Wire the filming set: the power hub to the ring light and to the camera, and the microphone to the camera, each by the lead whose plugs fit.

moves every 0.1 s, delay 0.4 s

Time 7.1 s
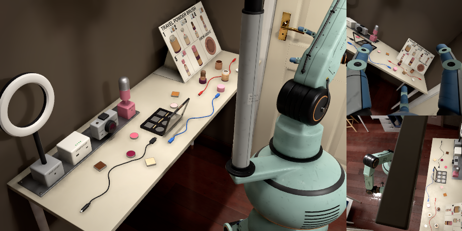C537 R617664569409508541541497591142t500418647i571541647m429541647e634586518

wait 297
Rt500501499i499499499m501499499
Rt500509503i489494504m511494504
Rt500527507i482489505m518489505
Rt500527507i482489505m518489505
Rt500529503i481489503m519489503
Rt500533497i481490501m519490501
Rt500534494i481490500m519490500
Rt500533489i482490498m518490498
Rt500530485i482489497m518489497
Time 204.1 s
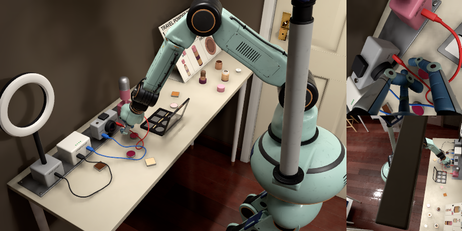C537 R445729529456583533575555463028t500528602i517509646m483509646e520605506

hold
hold
hold
hold
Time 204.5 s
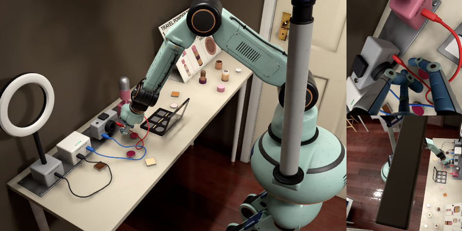C537 R445729529456583533575555463028t500528602i517509646m483509646e520605506

hold
hold
hold
hold
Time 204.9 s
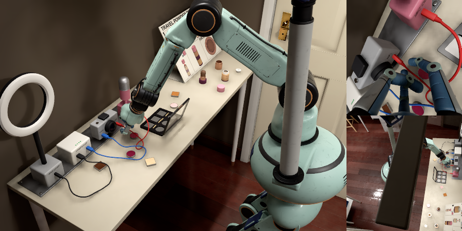C537 R445729529456583533575555463028t500528602i517509646m483509646e520605506

R503496498
R505491496
R507485495500499501500
R508480494
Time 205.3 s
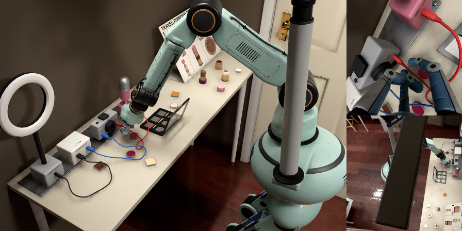C537 R445729529456583533575555463028t500528602i517509646m483509646e520605506

R509474493500499502500
R509470493500499503500
R508465494500499503500
R508464495500499504500
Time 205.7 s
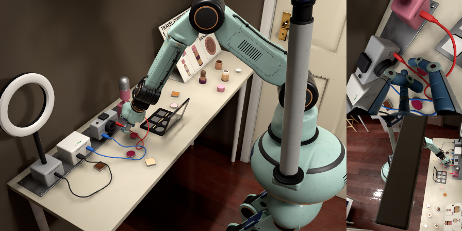C537 R448724528455583533575556464028t500528602i517509646m483509646e525599504

R512465493500498503500
R518469489500498502500
R524476485500498501500
R529482482500497499500
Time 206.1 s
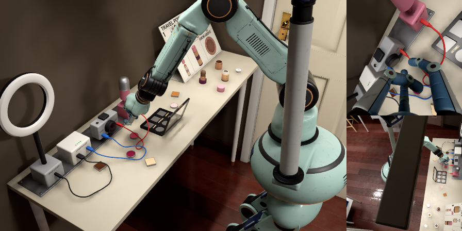C537 R451710525450580532573559465028t500528602i517509646m483509646e535589503

R531487481500496498500
R530490482499496498500
R524494485499497499500
R517496489500498499500
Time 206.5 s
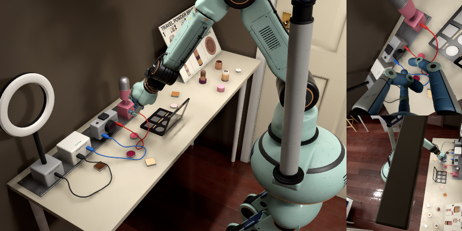C537 R460698520447579531572561467028t500528602i517509646m483509646e548579500

R509498494
hold
hold
hold
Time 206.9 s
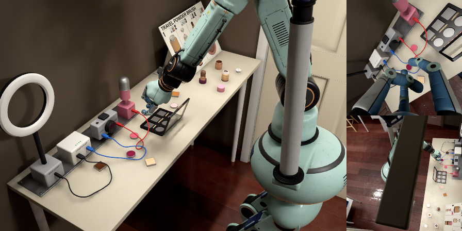C537 R472694513446580528574560471028t500528602i517509646m483509646e557574498

hold
hold
hold
hold
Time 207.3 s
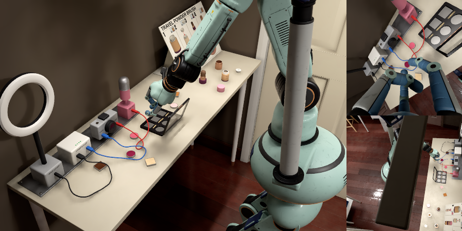C537 R473693512447580528575560471028t500528602i517509646m483509646e558573498

hold
hold
hold
hold
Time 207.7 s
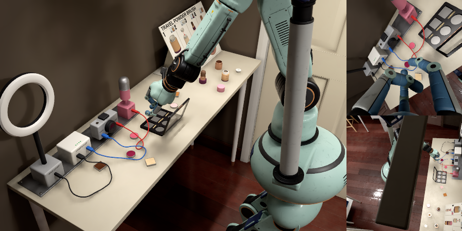C537 R473693512447580528575559471028t500528602i517509646m483509646e558573498

hold
hold
hold
hold
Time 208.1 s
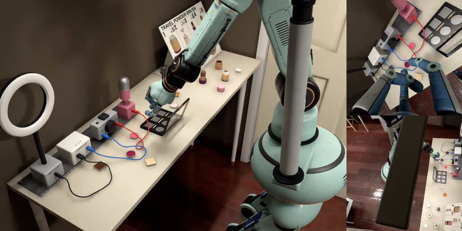C537 R473693512447580528575559471028t500528602i517509646m483509646e558573498

hold
hold
hold
hold
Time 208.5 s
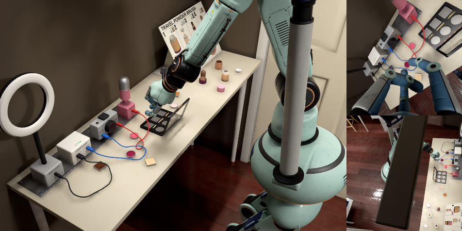C537 R473693512447580528575559471028t500528602i517509646m483509646e558573498

hold
hold
hold
hold
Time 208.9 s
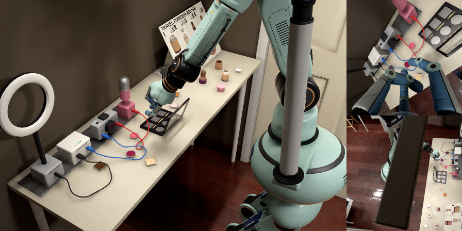C537 R473693512447580528575559471028t500528602i517509646m483509646e558573498

done
